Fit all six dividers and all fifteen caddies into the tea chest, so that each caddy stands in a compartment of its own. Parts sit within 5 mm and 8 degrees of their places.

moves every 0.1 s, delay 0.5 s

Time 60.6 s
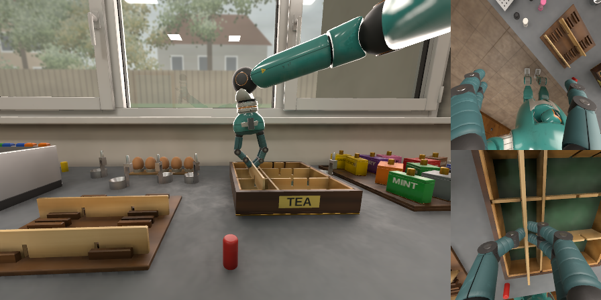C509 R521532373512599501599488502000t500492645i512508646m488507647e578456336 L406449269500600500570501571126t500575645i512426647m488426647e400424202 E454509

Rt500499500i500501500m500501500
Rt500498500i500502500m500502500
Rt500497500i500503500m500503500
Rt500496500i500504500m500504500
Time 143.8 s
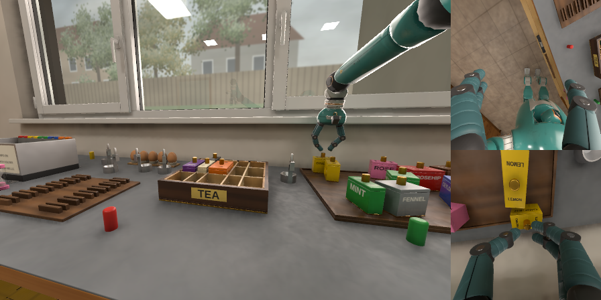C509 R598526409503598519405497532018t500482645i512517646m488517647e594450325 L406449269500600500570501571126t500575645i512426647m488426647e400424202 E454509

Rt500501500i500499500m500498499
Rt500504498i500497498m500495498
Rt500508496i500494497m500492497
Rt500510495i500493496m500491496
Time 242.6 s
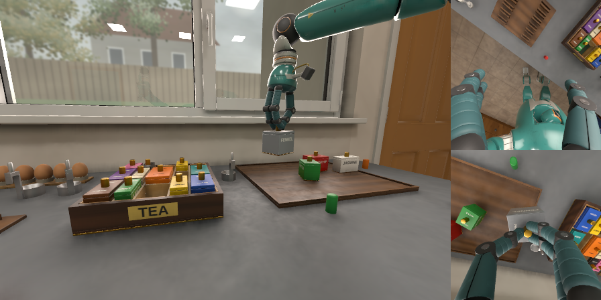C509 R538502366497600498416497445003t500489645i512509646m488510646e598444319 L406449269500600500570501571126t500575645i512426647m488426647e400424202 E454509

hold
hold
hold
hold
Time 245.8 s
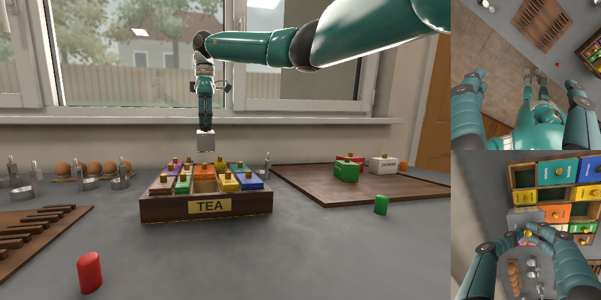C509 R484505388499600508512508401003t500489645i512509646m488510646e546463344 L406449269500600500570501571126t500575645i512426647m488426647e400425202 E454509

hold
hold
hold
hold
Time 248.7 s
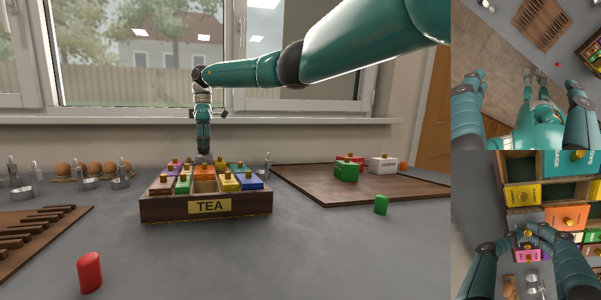C509 R483525391501600496510496401003t500489645i512509646m488510646e540471345 L406449269500600500570501571126t500575645i512426647m488426647e400425202 E454509

R500500500t500493501i500508501m500507501
Rt500494501i500508501m500506501
Rt500498500i500503500m500503500
hold
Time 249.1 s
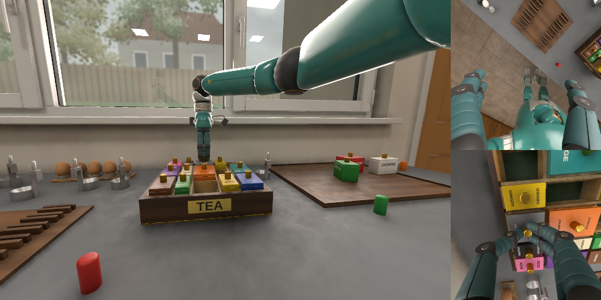C509 R483531391501600495510495401004t500489645i512509646m488511646e539474345 L406449269500600500570501571126t500575645i512426647m488426647e400425202 E454509

Rm500499500
hold
hold
R500489500
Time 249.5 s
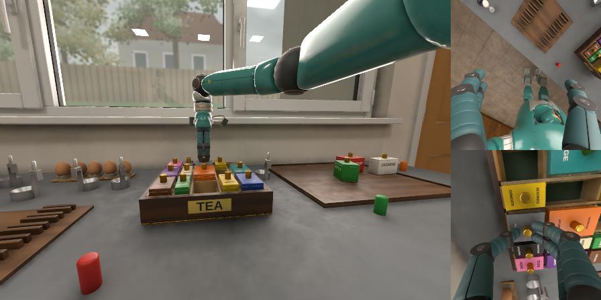C509 R483531391501600495510495401018t500482645i512517646m488517647e539474345 L406449269500600500570501571126t500575645i512426647m488426647e400425202 E454509

R502479500
R512474500
R524476500
R538484501500501500500
R548493501500502500500
R553499501500504500500
R554499501500505500500
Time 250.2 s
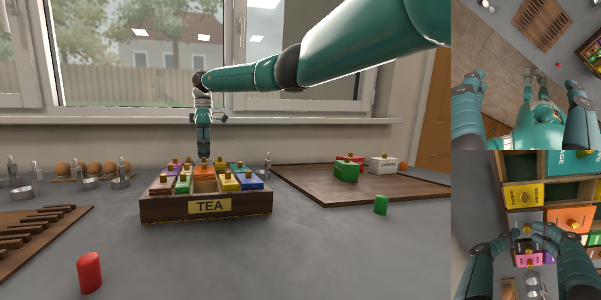C509 R483526391501600495510495401018t500482645i512517646m488517647e539472345 L406449269500600500570501571126t500575645i512426647m488426647e400425202 E454509

R553500500499505500500
R553500500499505500500
R553500501500505500500
R552500501500505500500
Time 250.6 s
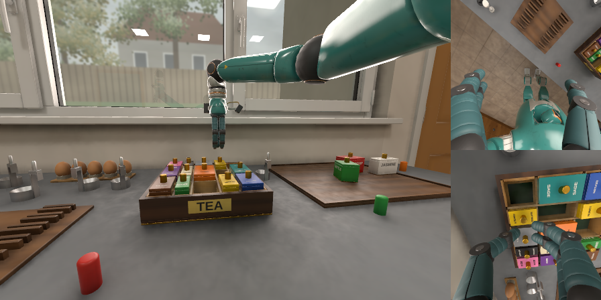C509 R498519391501600496509495400018t500482645i512517646m488517647e553468344 L406449269500600500570500571126t500575645i512426647m488426647e400425202 E454509

R553500501500505500500
R553500501500504500500
R554500501500505500500
R553500501500505500500
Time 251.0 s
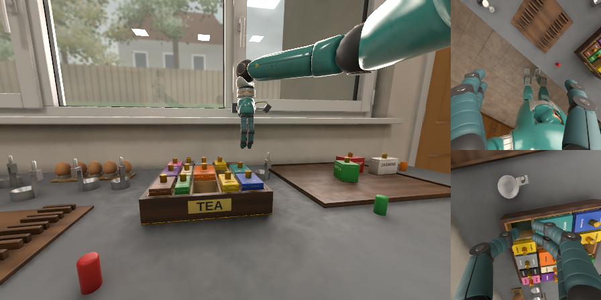C509 R521519391500600495501495400018t500482645i512517646m488517647e573464340 L406449269500600500570500571126t500575645i512426647m488426647e400425202 E454509

R553500501500505500500
R552500501500505500500
R553500501500505500500
R552500501501505500500
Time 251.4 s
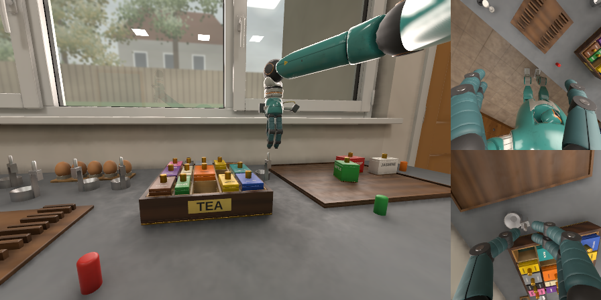C509 R547519392500600496494496400018t500482645i512517646m488517647e589455330 L406449269500600500570500571126t500575645i512426647m488426647e400425202 E454509

R553500501501505500500
R553500501500505500500
R551501502500504500500
R546501502500503499500
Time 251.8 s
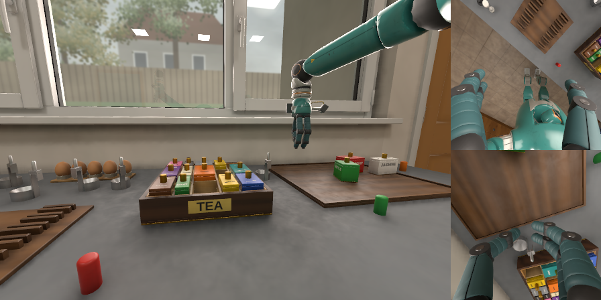C509 R567519392499600496487496401018t500482645i512517646m488517647e594449325 L406449269500600500570500571126t500575645i512426647m488426647e400425202 E454509

R537501501500502499500
R525502500
R513502500
R504501500
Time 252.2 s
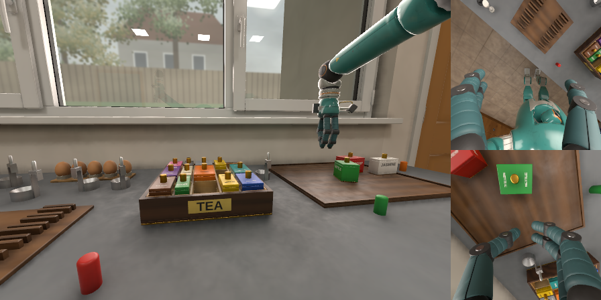C509 R589519392498600496480496402018t500482645i512517646m488517647e596445321 L406449269500600500570500571126t500575645i512426647m488426647e400425202 E454509

hold
hold
hold
hold
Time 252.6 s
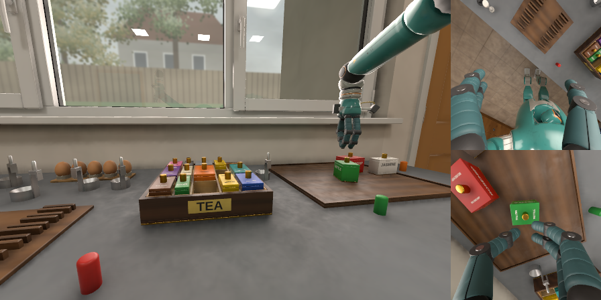C509 R606519392499600496477496403018t500482645i512517646m488517647e596446321 L406449269500600500570500571126t500575645i512426647m488426647e400425202 E454509

hold
R501509499
R503518499
R503521500
R502519500t500503500i500497500m500496500
R501516500i500496500m500495500
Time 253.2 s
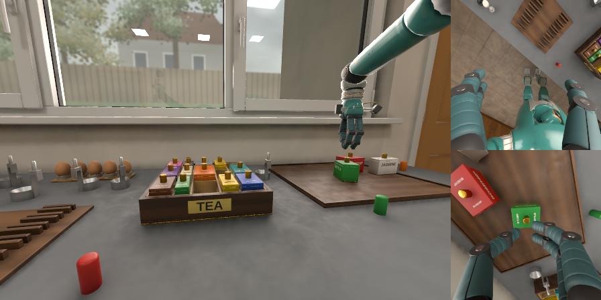C509 R607520392499600496477496403018t500482645i512517646m488517647e596447321 L406449269500600500570501571126t500575645i512426647m488426647e400425202 E454509

R500513499t500504501m500495500
R500507500t500504501i500496501m500495500
R500502500t500504500i500496500m500495500
Rt500505500i500495500m500499500
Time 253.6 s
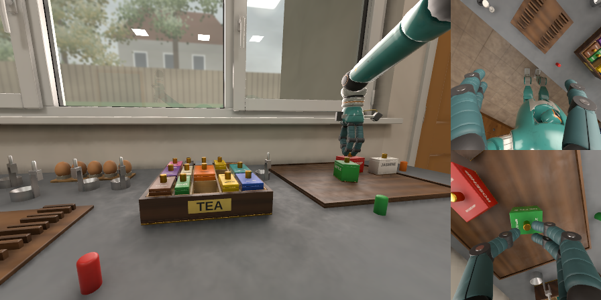C509 R608527392499600496477496403018t500482645i512517646m488517647e596448322 L406449269500600500570501571126t500575645i512426647m488426647e400425202 E454509

Rt500501500i500494500
Rt500502499i500499500m500498499
Rt500505497i500497498m500493497
Rt500509496i500495497m500491497
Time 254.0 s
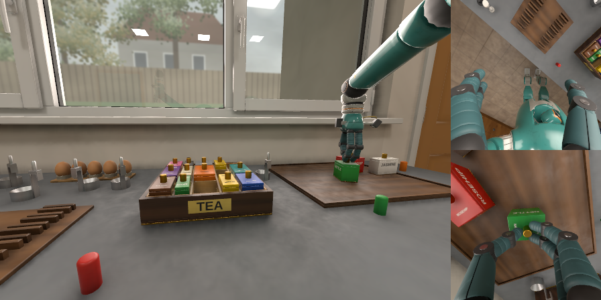C509 R608531392499600496477496403009t500487646i512513647m488512647e596450323 L406449269500600500570501571126t500575645i512426647m488426647e400425202 E454509

hold
R500498500
R500489500i500495498
R500477500
R500463500t500508497e504492492
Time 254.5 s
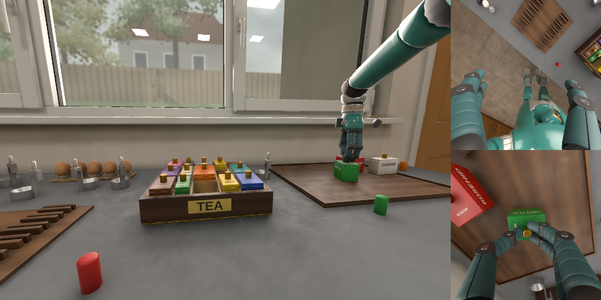C509 R608531392499600496477496403006t500488646i512510647m488511647e596450323 L406449269500600500570501571126t500575645i512426647m488426647e400425202 E454509

R499454500t500509496i500494497m500492497
R492452499t500510495i500493497
R483456499m500491496
R466470500500498500500
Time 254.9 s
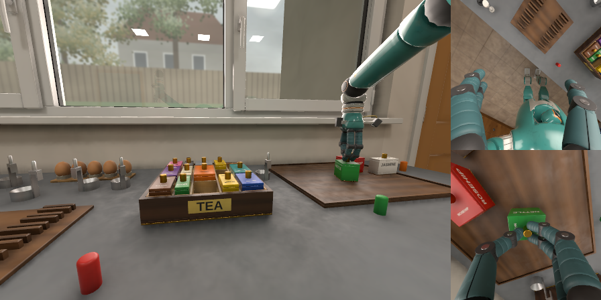C509 R608529392499600496477496403004t500489645i512510646m488509647e596449323 L406449269500600500570501571126t500575645i512426647m488426647e400425202 E454509

R453484500501497500500t500510496
R446494500501495500500
R445498500502494500500
R445500500502493500500
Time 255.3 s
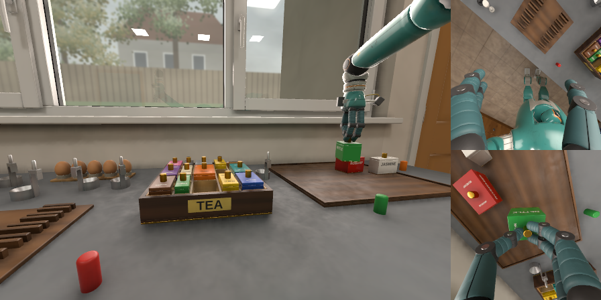C509 R605509392499600497476497403003t500489645i512509646m488509647e597444319 L406449269500600500570501571126t500575645i512426647m488426647e400424202 E454509

R446500499502493500500
R446500499502493500500
R446499500502493500500
R445499500502493500500
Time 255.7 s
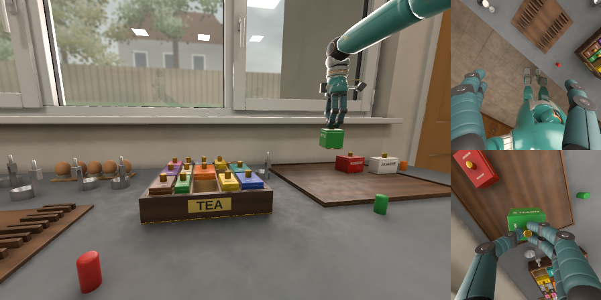C509 R589502392500600498481498402003t500489645i512509646m488509647e597442319 L406449269500600500570501571126t500575645i512426647m488426647e400424202 E454509

R446500500502494500500
R446500500502493501500
R446499500502493501500e474520521
R446499499502493500500e470518520
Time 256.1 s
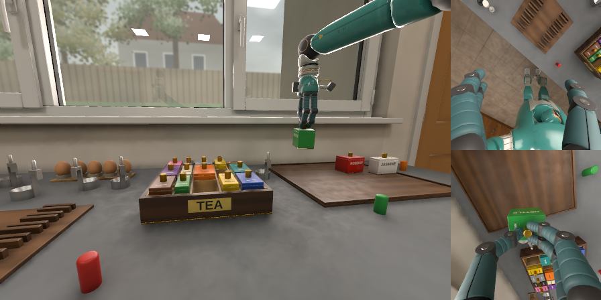C509 R565502392500600501491501400003t500489645i512509646m488509647e594445322 L406449269500600500570501571126t500575645i512426647m488426647e400424202 E454509

R446500499502493500500e466516519
R449503500502494500500e465514517
R454505500501496500500
R468511500501498501500
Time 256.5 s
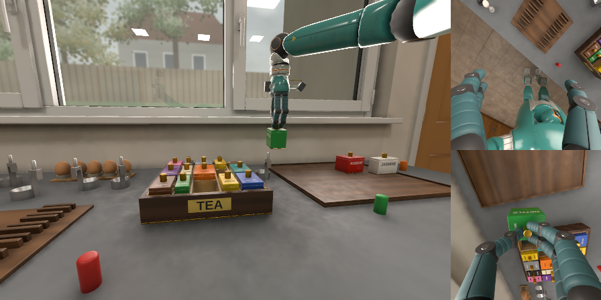C509 R541502393500600504501504400003t500489645i512509646m488509647e587454331 L406449269500600500570501571126t500575645i512426647m488426647e400424202 E454509

R484516500
R495512500
R499505500
hold
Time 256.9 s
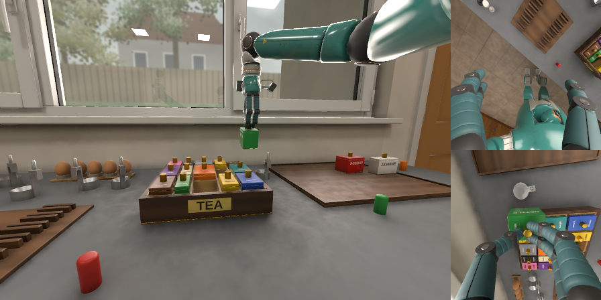C509 R516503393499600507512507401003t500489645i512509646m488509647e569463341 L406449269500600499570501571126t500575645i512426647m488426647e400424202 E454509

hold
hold
hold
hold
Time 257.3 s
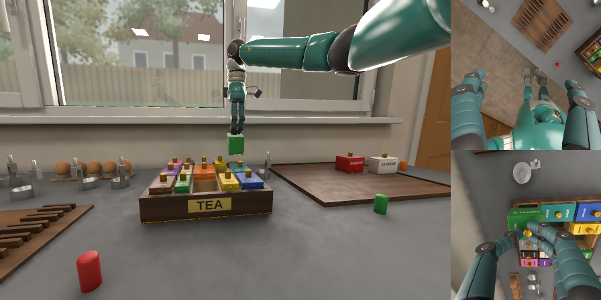C509 R509508393499600508513508401003t500489645i512509646m488509647e567465342 L406449269500600500570501571126t500575645i512426647m488426647e400424202 E454509

R500506501499499500500
R500512502498498500500
R500516502498498500500
R500516501499498500500
R500514500
R500512500
